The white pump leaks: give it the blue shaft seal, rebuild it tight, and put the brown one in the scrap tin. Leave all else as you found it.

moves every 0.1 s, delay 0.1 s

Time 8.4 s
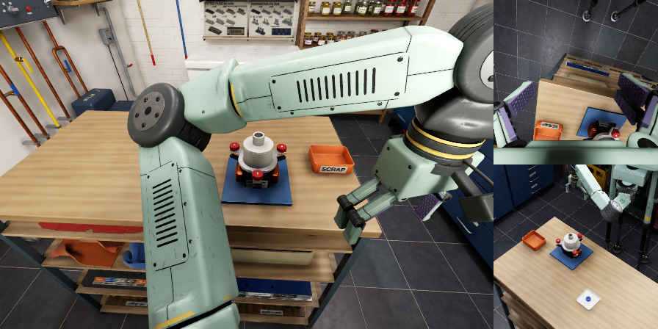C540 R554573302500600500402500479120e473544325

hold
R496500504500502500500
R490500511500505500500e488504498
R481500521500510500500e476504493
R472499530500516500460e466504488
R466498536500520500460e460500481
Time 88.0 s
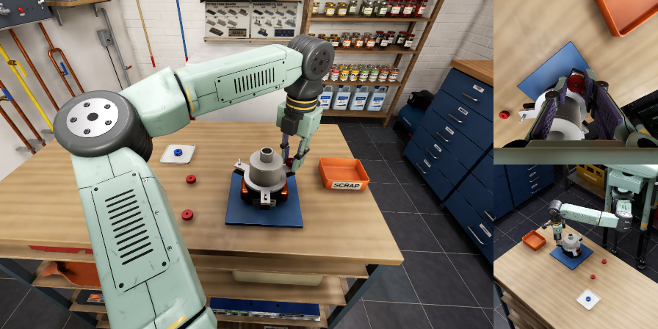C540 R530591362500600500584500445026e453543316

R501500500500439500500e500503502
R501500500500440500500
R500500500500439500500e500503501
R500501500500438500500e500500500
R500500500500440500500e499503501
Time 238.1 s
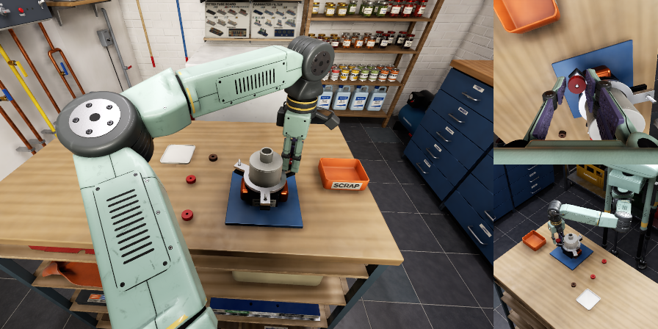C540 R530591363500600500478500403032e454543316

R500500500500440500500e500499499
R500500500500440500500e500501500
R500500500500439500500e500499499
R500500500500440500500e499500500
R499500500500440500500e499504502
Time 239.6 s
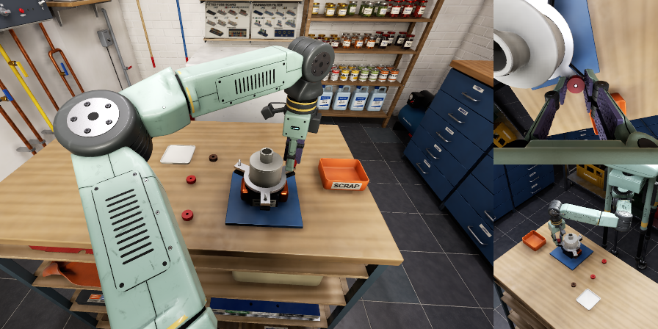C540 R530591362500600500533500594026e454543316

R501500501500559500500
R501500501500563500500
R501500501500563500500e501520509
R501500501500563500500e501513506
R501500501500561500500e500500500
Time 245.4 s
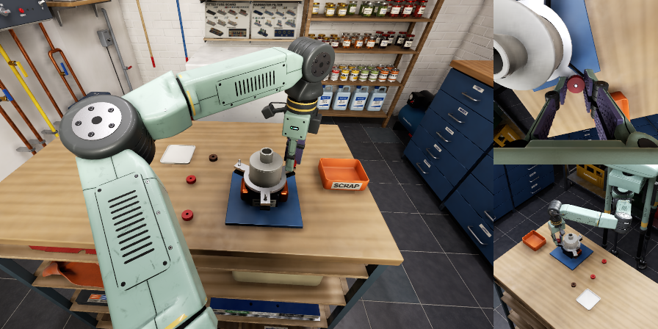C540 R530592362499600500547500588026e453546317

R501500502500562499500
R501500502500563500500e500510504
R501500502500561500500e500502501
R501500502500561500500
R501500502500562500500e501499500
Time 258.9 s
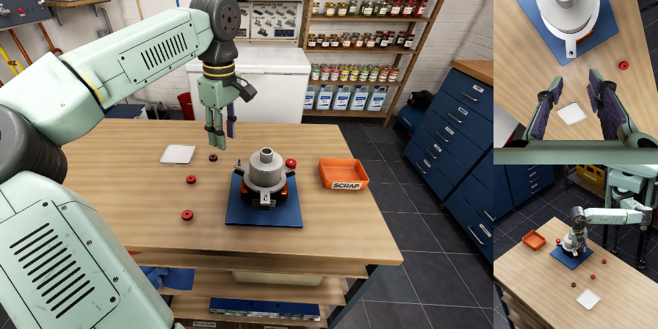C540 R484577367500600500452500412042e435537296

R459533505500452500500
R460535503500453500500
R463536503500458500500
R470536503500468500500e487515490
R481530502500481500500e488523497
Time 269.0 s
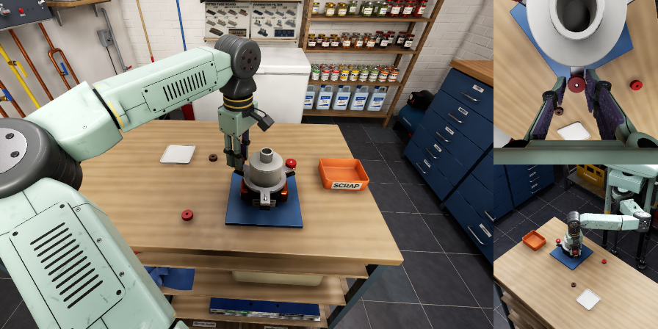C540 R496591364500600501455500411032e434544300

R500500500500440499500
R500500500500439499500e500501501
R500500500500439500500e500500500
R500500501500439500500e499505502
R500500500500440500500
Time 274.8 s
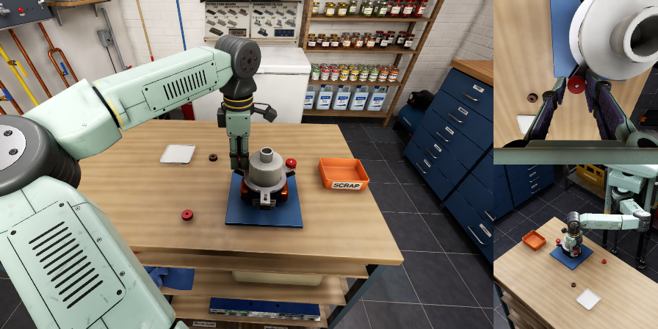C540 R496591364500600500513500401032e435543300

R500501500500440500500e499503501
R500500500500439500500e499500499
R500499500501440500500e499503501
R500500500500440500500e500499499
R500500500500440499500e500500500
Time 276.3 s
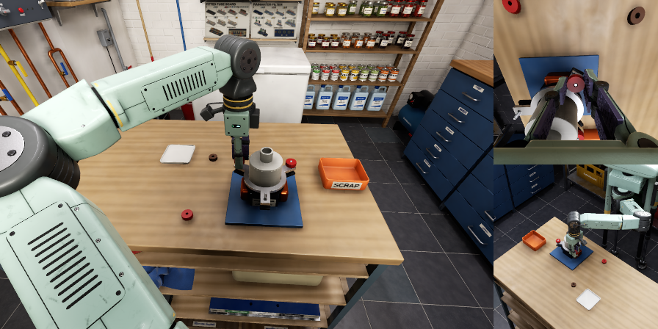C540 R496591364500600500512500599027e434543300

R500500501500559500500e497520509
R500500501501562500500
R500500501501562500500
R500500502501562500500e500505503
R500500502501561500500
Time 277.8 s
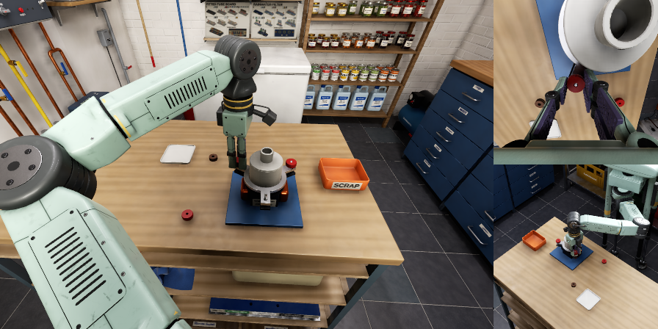C540 R496591364499600500470500404026e433552304

R502500501500561500500e501498500
R502500500500561500500e500500500
R502500500500563500500e500500500
R502500500500562500500e500504502
R502500500500557500500e500498499
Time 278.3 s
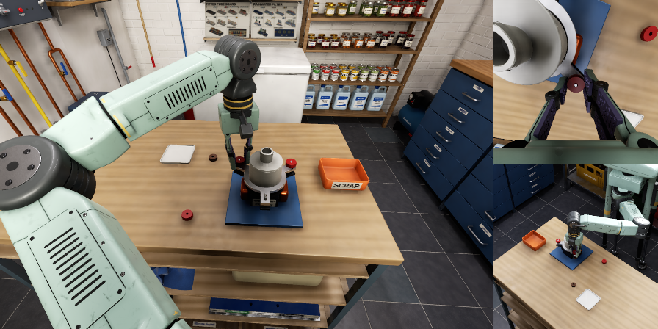C540 R496591364500600500401500485026e433552303

R501500500500537500500
R501500500500513500500
R501500500500503500500
hold
R501500500500500500510
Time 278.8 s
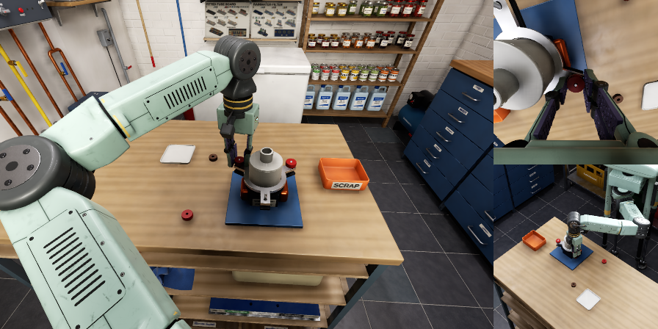C540 R496591364500600500404500529026e433552303

R501500500500495500506
R501500500500486500500
R500500500500467500500
R500500500500450500500e502481492
R500500500500442500500
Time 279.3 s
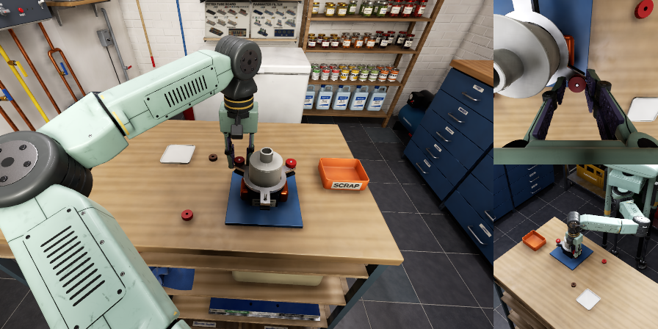C540 R497591364500600500400500494032e433550303

R499499501500440499500
R499499501500439499500e500495497
R500500500500438500500e499504501
R501501500500438500500e499503501
R500500500500440500500e499501500
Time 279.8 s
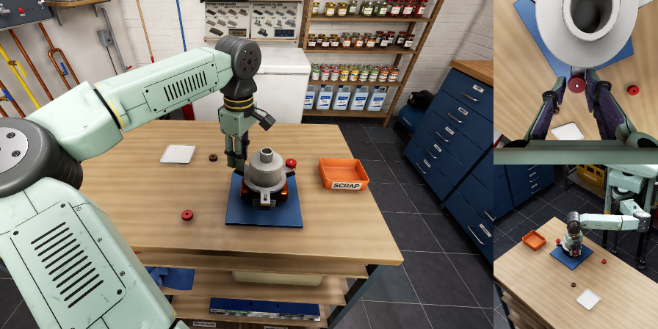C540 R497591364500600500462500408032e434544300

R499499500500439500500e500499499
R500500500500439500500e499501499
R500500500500440500500e499499498
R500500500500440500500e499500499
R499500499500440500500e499499498
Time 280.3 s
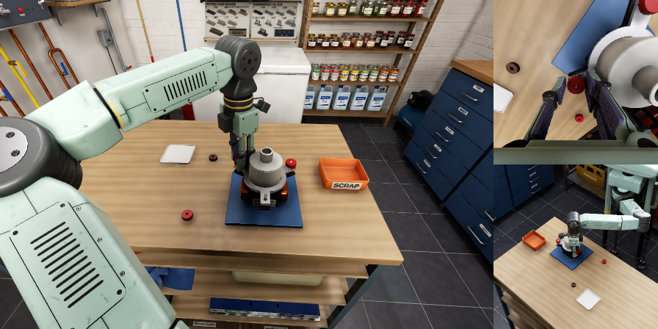C540 R496591364500600500567500426032e434544300

R500500500500439500500e499500499
R500500500500439500500e500498499
R501500500500439500500e499503501
R500500500500440500500e500499499
R500500500500439500500e499502500
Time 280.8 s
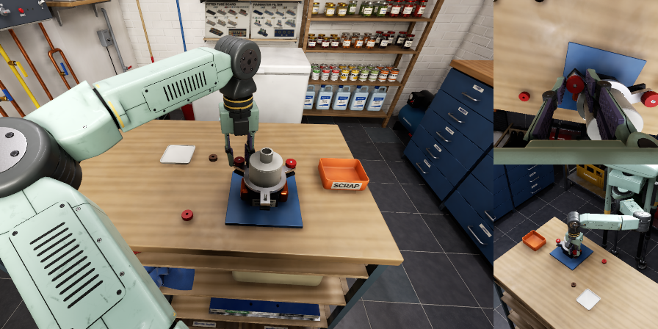C540 R496591364500600500596500527032e434544300

R500500500500438500500e500498498
R501500500500439500500e499502500
R500500500500440500500e500498499
R500500500500443500485e499502501
R500500499500461500500e498505501
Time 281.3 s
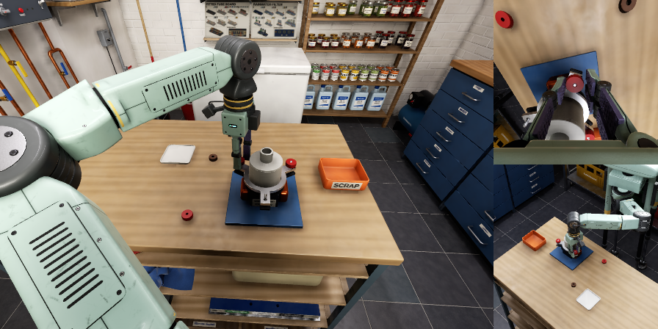C540 R496591364500600500516500599032e434544300

R501500500500487500500
R500500501500519500500
R500500501500546500500
R500500501500559500500
R500500501500563500500
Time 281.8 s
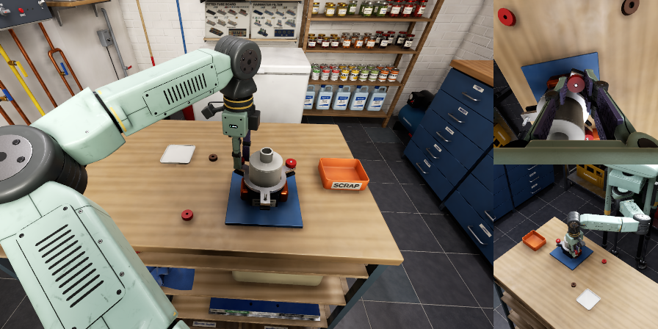C540 R496591364500600500535500594026e434547301

R500500501500562500500e499510504
R500500502500562500500e500504502
R501500502500562500500e500502501
R501500502500562500500e500500500
R501500502500561500500
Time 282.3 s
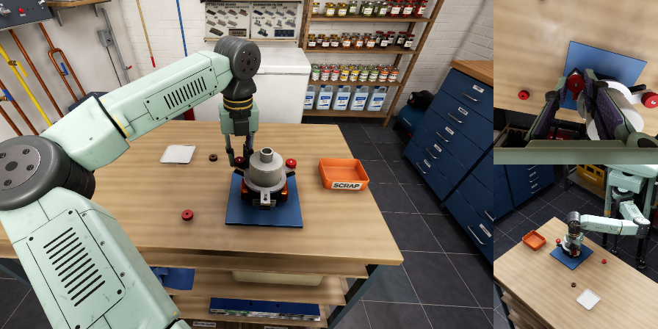C540 R496591364500600500600500508026e433552303

R501500502500562500500e500499500
R501500502500563500500
R501500502500562500500e501497499
R502500502500561500500e501499500
R502500501500561500500e500499500
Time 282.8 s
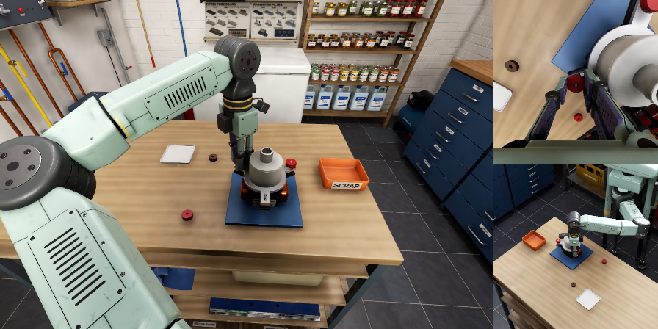C540 R496591364500600500551500414026e433552303

R502500501500562500500e500500500
R502500501500563500500e500502501
R502500501500561500500e500500500
R502500501500562500500e500502501
R502500501500563500500e500498499
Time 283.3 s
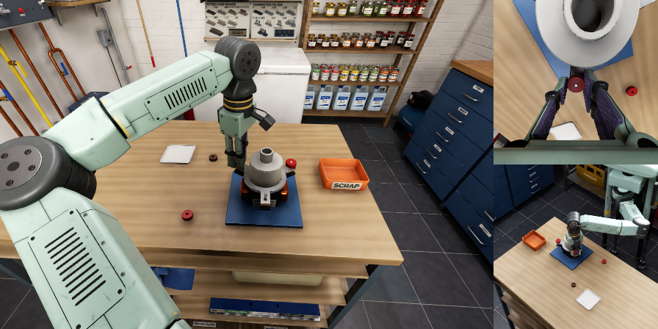C540 R496592364500600500445500417026e433552304

R502500500500562500500
R501500500500562500500e500498499
R501500500500559500500e501496499
R501500500500537500500
R501500501500514500500
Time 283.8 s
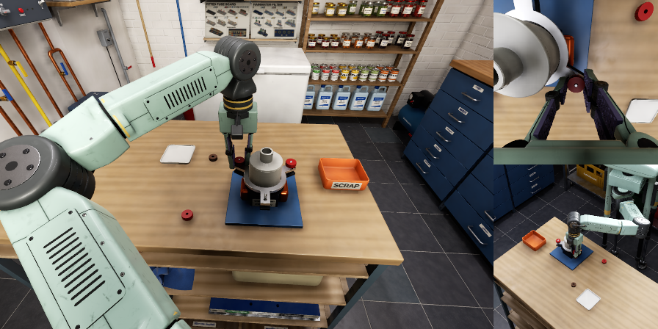C540 R496591364500600500400500508026e433552303

hold
R501500501500501500500
hold
R500500500500500500500
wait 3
R500500501500495500510
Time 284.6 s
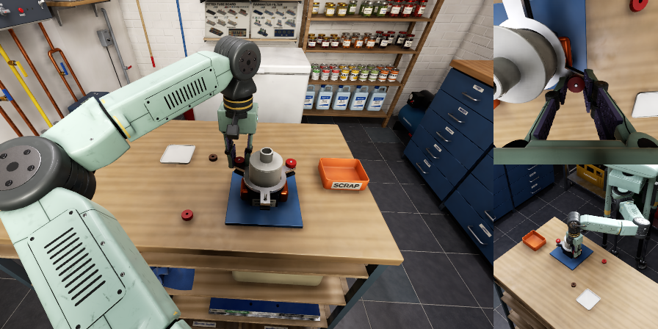C540 R496591364500600500401500513026e433552303

R501500501500486500506
R501500501500467500500
R500500500500449500500
R499500500500440499500
R499500500500440499500
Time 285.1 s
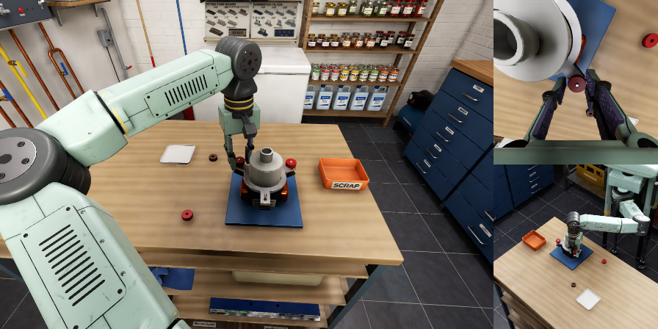C540 R496592364500600500409500458032e434549302

R499500500500439500500e502489495
R500499500500439500500e501493497
R500500500500439500500e499503501
R500500500500438500500
R500500500500440499500e499501499
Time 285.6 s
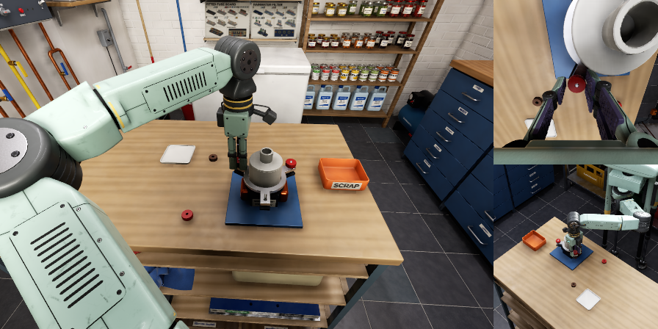C540 R496592364500600500500500400032e434544300

R500499500500440500500e499499498
R500501500500440500500e499503501
R500500500500441500500e500498499
R500500500500440500500e499501500
R500500499500438500500e499501500
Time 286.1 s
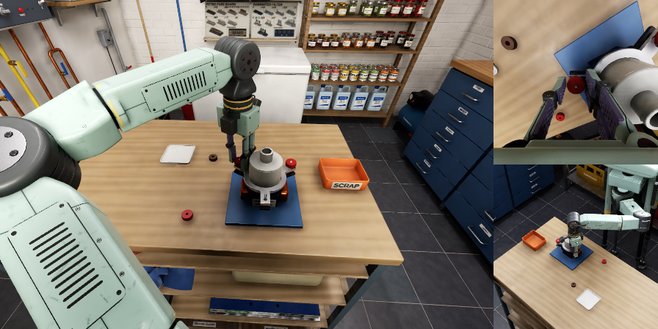C540 R496592364500600500590500456032e434544300

R500500500500439500500e499503501
R500500500500439500500e500499499
R500500500500440500500e500501500
R500500499500440500500e500499499
R500500500500440500500e500500500
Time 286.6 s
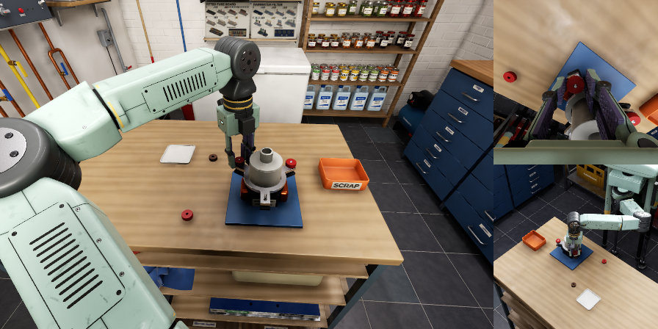C540 R496592364500600500578500562032e434544300

R500500500500440500500e500498499
R501500500500438499500e500500500
R501500500500443500485
R500500500500462500500e502493497
R500499500500487500500
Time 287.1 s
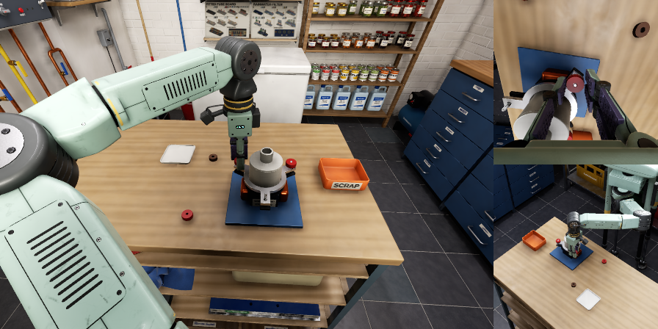C540 R496592364500600500483500599029e435542299

R500500501500519500500
R500500500500546500500
R499500501500559500500
R499500501500563500500
R499500501501561500500
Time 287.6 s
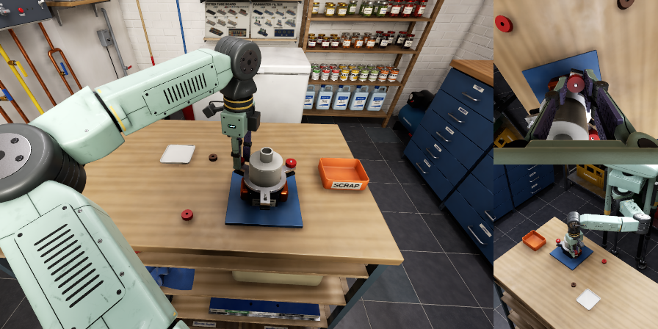C540 R496592364500600500543500590026e434547301

R499500502501560500500
R500500502500561500500e499507503
R500500502500560500500
R500500502501561500500e500498499
R500500502501562500500
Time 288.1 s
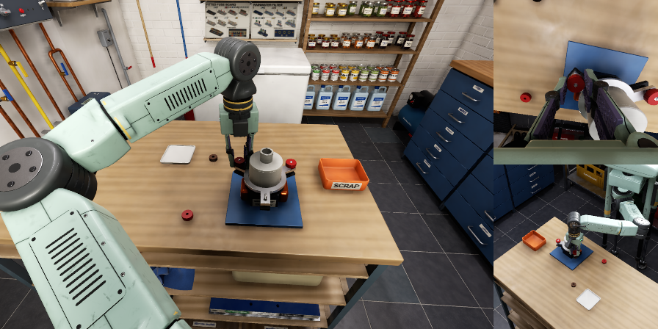C540 R496592364500600500600500501026e433553304

R500500502500561500500e501498500
R501500502500561500500e501498500
R501500502501561500500e500500500
R501500502501562500500e500500500
R501500502500562499500e500502501
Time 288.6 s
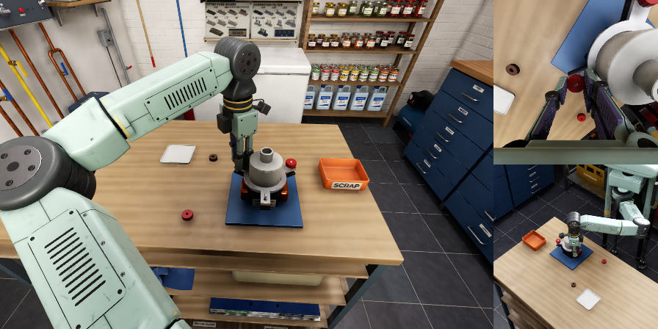C540 R496592364500600500544500410026e433553303

R502500502500561499500e500498499
R502500501500561500500
R502500501500562500500e500500500
R502500501500562499500e500501500
R502500501500562499500e500498499
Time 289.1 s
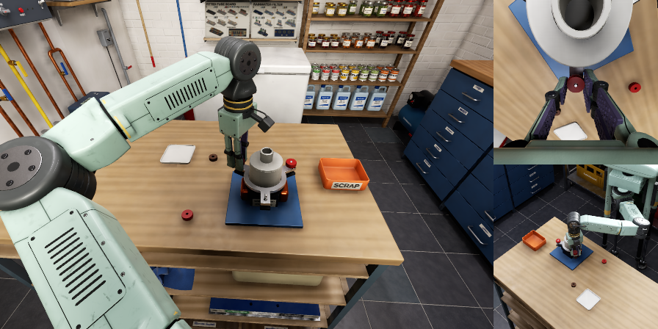C540 R496592364499600500438500421026e433553303

R502500500500562500500e500500500
R501500500500558500500
R501500500500536500500
hold
hold
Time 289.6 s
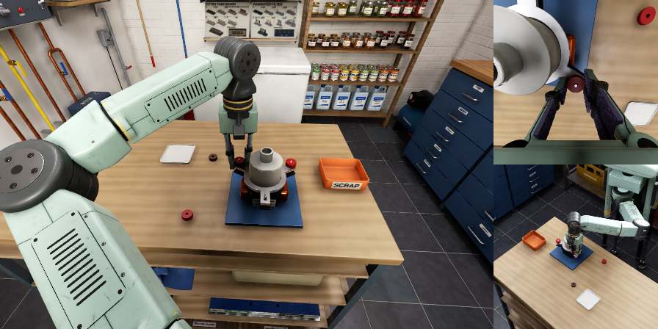C540 R496592364500600500400500497026e433554304

hold
R501500500500513500500e501488496
R501500500500526500500
R501500500500531500500
R501500500500529500500
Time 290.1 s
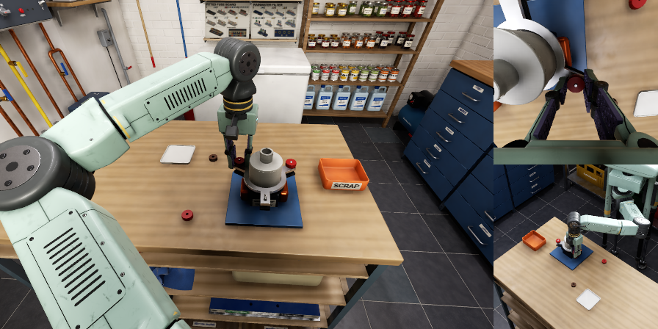C540 R496592364500600500402500521026e433552303

R501500500500519500500
R501500500500508500500
hold
hold
R501500501500501500510
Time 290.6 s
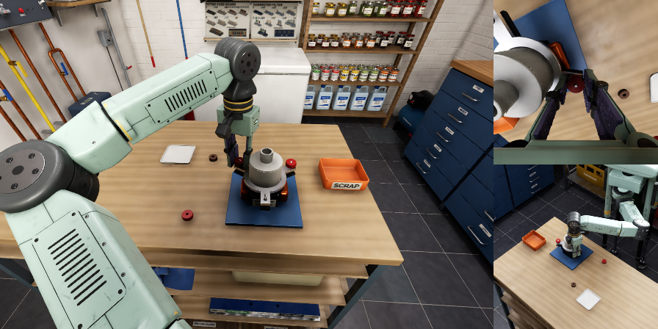C540 R496592364500600500409500542026e433555304

R501500501500501500506
hold
hold
R499495501
R499487500e502491498
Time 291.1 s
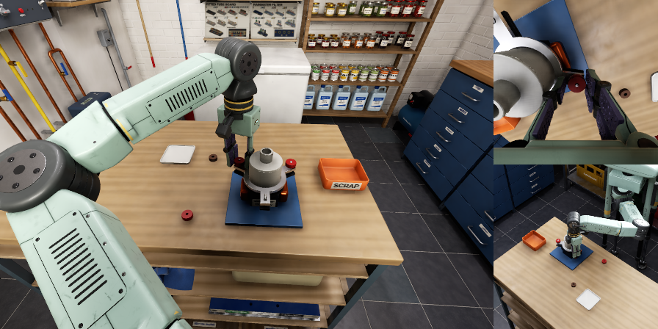C540 R497592364500600500409500542032e433555304

R496482497500496500500e501487495
R491482493500490500500
R485487488500480500510
R482494485500468500500
R480499484500458500500
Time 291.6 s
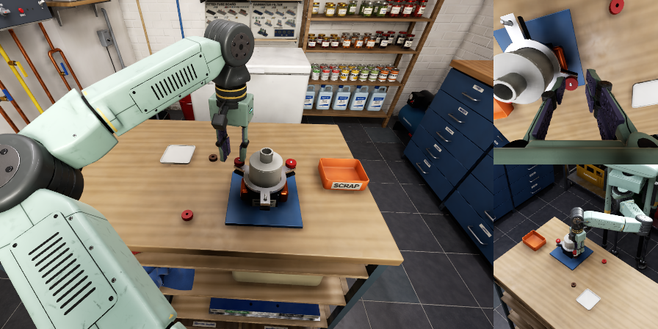C540 R492584361500600501402500522036e432549300

R479502483500454499500
R480505483500453499500e488486470
R480506483499452500500e490484469
R480507484499451500500e490492473
R480508484500451500500e488503477
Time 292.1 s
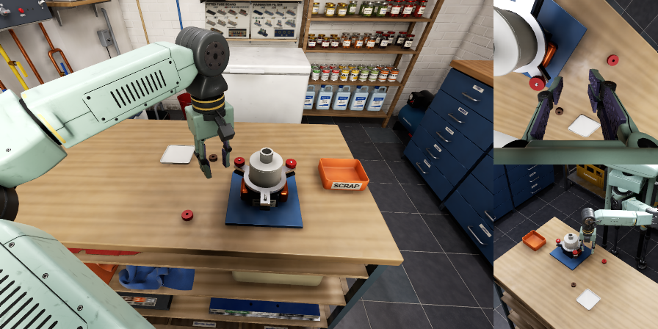C540 R481586352500600501420500441042e425543285

R481510484500452499500
R481510485500453499500e489504477
R481511484499452500500e490505478
R482513485499452500500e491505479
R483515486500454500500e491509481
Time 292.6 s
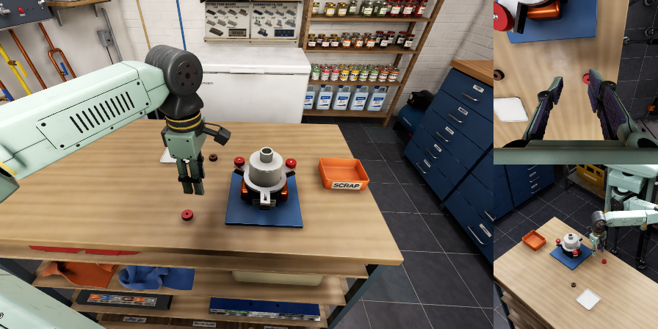C540 R471592343500600500496500400042e419544272

R484516487500457500500e492506480
R487518490500465500500
R490521492500477500500
R494519495500489500500
R498512498500496500500
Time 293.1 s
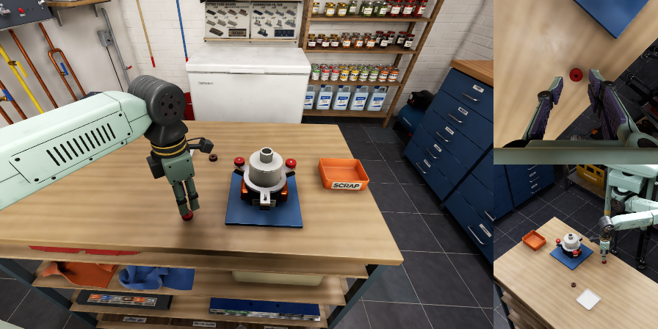C540 R464602337500600501555500417042e415546262

R500506499
R500502500
hold
hold
hold
R500506500
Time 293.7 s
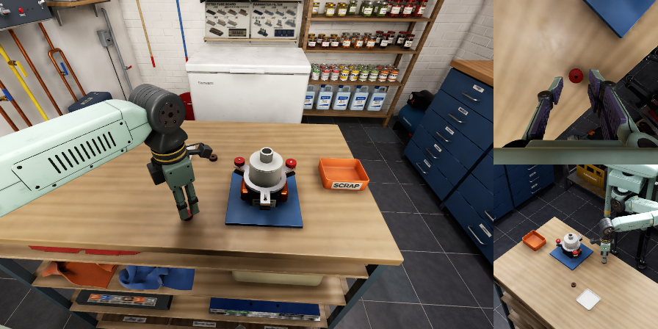C540 R464604337500600501557501418042e415547261

R499513499499501500500
R499518499499502500500
R500518500
R500514500
R500509500501500500475
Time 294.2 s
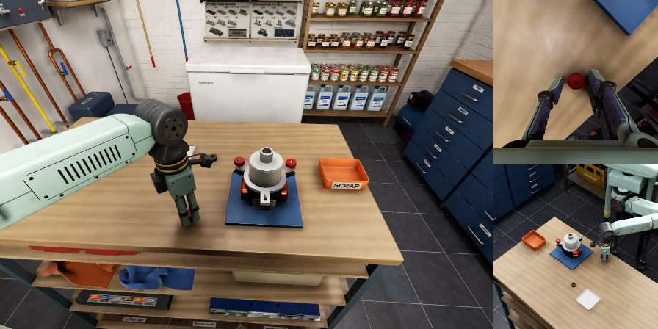C540 R463611337500600500555500417042e414550262

R500505500500499500500
R500501500500498500500
hold
hold
hold
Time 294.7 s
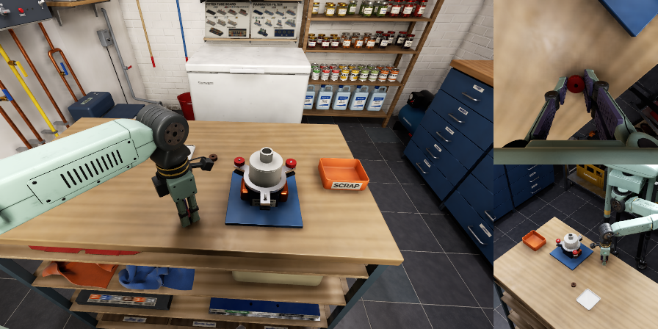C540 R464613337500600500557500418026e413551262

R501492500500498500500
R504482500500494500500
R511476499500484500500e502497506
R517474499500472500500e504493508
R522476498499462500500e506492513
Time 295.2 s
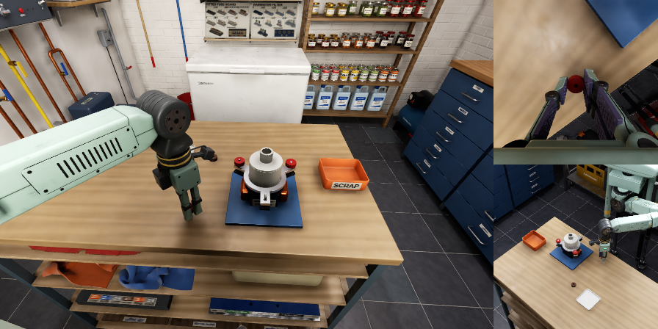C540 R467605337500600501570500429026e414549263

R526476498500454500500e506494516
R527478498500451500500e508490515
R528479498500449499500e509490516
R528481499500450499500e509492518
R529482499500449499500e509497522
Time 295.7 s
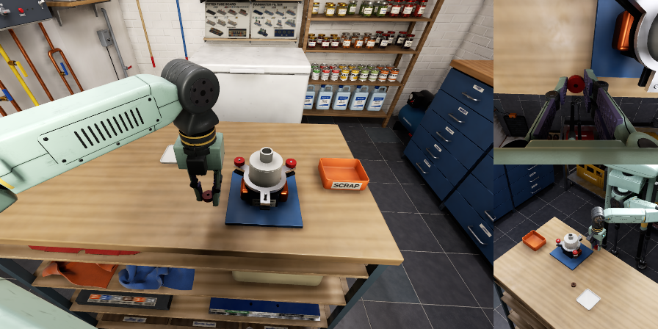C540 R481593336500600501600500506026e418544270

R530483498499449500500e511493522
R531484498499450500500e513494524
R531485498500450500500e513493522
R532487498500450500500e514494522
R532488498500452499500e515495523
